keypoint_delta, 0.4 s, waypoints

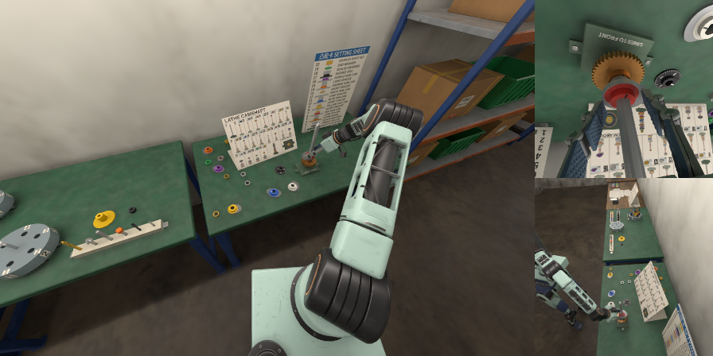R 241 674 719, -46 82 34, -60 0 -80, 57. Base. Camera 803, 0 78 63, 100 0 0

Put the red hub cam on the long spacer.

R507486493500500496504500504
